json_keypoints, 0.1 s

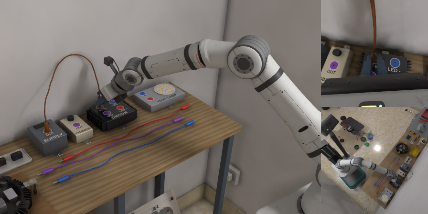R 750 392 70, 61 26 -75, 38 -92 -1, 11. Camera -402 916 850, 70 -47 -54, -54 -84 4
{"arm": {"points": [676.5, 360.8, 159.5, 744.5, 405.9, 70.1, 756.2, 377.4, 70.0]}}

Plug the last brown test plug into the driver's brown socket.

{"arm": {"points": [677.4, 360.1, 140.3, 746.6, 399.6, 50.0, 754.2, 381.1, 49.9]}}
